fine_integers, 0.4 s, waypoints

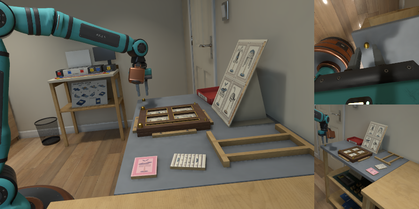R 556 465 41, 0 0 -100, 99 15 0, 30. Camera 801 -584 293, -16 95 -28, 99 13 -11
55632,46538,4115,20436,23856,-14,2962

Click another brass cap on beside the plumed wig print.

55619,46519,1444,20438,23858,-34,2962
